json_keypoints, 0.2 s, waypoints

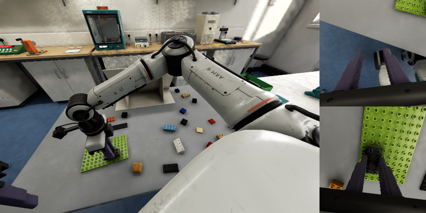R 436 -25 41, 1 0 -100, 93 -36 1, 25. L 359 188 152, 1 0 -100, 0 -100 0, 45. Base. Head -39 41. Camera 132 -53 492, 59 -47 -66, -63 -78 0
{"right": {"points": [434.9, -24.4, 161.2, 415.0, -16.5, 41.0, 456.8, -32.6, 41.4]}, "left": {"points": [357.6, 188.1, 272.4, 358.5, 155.7, 152.3, 358.5, 220.6, 152.4]}, "base": [0.0, 0.0, 0.000], "head": [-0.679, 0.720]}

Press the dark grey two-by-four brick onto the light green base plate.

{"right": {"points": [435.2, -25.4, 160.2, 426.0, -21.7, 40.2, 444.7, -28.9, 40.2]}, "left": {"points": [360.8, 188.4, 272.0, 361.2, 155.9, 152.0, 361.2, 220.8, 152.0]}, "base": [0.1, 0.2, 0.000]}
